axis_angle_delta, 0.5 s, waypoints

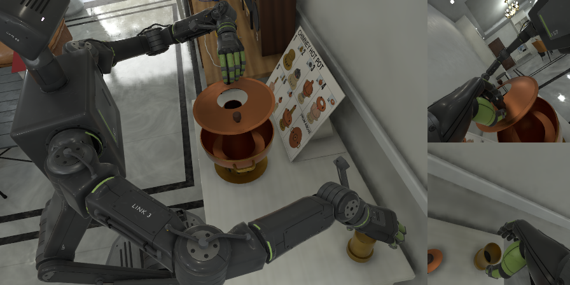R 640 -409 851, 7 15 -99, 91 -42 0, 73, tips 15 3 124, 21 91 125, 4 91 125, -13 92 122, -27 91 108. L 449 94 1027, -16 -51 -85, 12 84 -53, 15, tips 15 -32 124, 22 -64 126, 3 -60 126, -12 -56 122, -27 -57 109. Base. Camera 282 -697 1623, 7 68 -73, 95 -26 -15

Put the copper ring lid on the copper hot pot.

right position: 0.0 0.0 0.0; gripper: 7.4; thumb: 0.0 0.0 0.0; index: 0.0 0.0 0.0; middle: 0.0 0.0 0.0; ring: 0.0 0.0 0.0; little: 0.0 0.2 0.0
left position: 0.0 0.2 -9.1; rotation: -0.65 0.73 -0.18 2.4; gripper: 0.0; thumb: -0.1 -1.5 -0.4; index: -0.1 1.4 -0.5; middle: 0.1 0.7 -0.3; ring: 0.0 0.0 0.0; little: -0.1 -0.1 0.0
base: 0.0 0.0 0.0
